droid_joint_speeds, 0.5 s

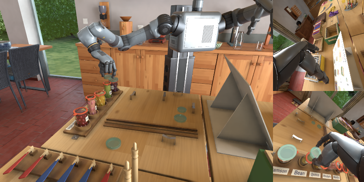R joints -35 55 57 101 102 -98 -64, 265 -607 158, 0 0 -100, 71 71 0, 26, tips 16 15 124, 26 72 125, 6 45 64, -14 42 56. L joints 102 41 -63 79 -108 89 -121, 588 -45 384, 0 0 -100, -100 0 0, 96, tips 17 13 122, 29 -106 123, 6 -107 125, -18 -107 121. Torso joints 660. Base. Camera 1136 -672 458, -88 22 -41, 25 97 0

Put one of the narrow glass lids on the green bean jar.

[0.01, 0.00, -0.01, -0.06, -0.02, -0.01, -0.07, 0.89, 0.000, 0.000, 0.000, 0.000, 0.000, 0.000, 0.000, 0.000, 0.000, 0.000, 0.000, 0.000, 0.00, 0.00, 0.00, 0.00, 0.00, 0.00, 0.00, 0.00, 0.000, 0.000, 0.000, 0.000, 0.000, 0.000, 0.000, 0.000, 0.000, 0.000, 0.000, 0.000, 0.000, 0.000, 0.000, 0.000]
